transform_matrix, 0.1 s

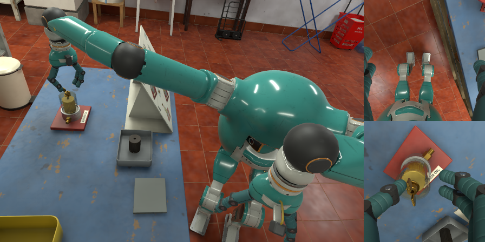R 211 -746 929, 0 0 -100, -92 40 0, 42, tips 0 -32 146, 12 27 146, -12 27 146. L 504 -51 1009, 0 0 -100, 0 -100 0, 126, tips 0 75 145, 12 -74 147, -12 -74 147. Base. Camera 799 -184 1479, -73 -15 -67, -33 93 15
right matrix: -0.398 -0.917 -0.003 0.211 -0.917 0.398 0.003 -0.746 -0.001 0.004 -1.000 0.929; gripper: 0.042; thumb: 0.000 -0.032 0.146; index: 0.012 0.027 0.146; middle: -0.012 0.027 0.146
left matrix: 1.000 0.001 0.000 0.504 0.001 -1.000 -0.001 -0.051 0.000 0.001 -1.000 1.009; gripper: 0.126; thumb: 0.000 0.075 0.145; index: 0.012 -0.074 0.147; middle: -0.012 -0.074 0.147
base: 0.000 0.000 0.000

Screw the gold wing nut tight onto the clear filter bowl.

right matrix: -0.398 -0.917 -0.005 0.229 -0.917 0.398 0.001 -0.742 0.001 0.004 -1.000 0.929; gripper: 0.039; thumb: 0.000 -0.030 0.145; index: 0.012 0.028 0.146; middle: -0.012 0.028 0.146
left matrix: 1.000 0.002 0.000 0.505 0.002 -1.000 0.000 -0.051 0.000 0.000 -1.000 1.009
